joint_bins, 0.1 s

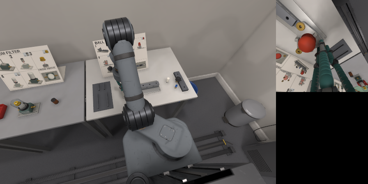R joints -47 42 38 118 -7 27 89, 497 143 111, 0 0 -100, -100 1 0, 23. Torso joints 825. Camera 6 153 844, 51 -12 -85, -23 -97 0

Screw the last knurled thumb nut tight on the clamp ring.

123 134 129 125 127 130 167 28 128
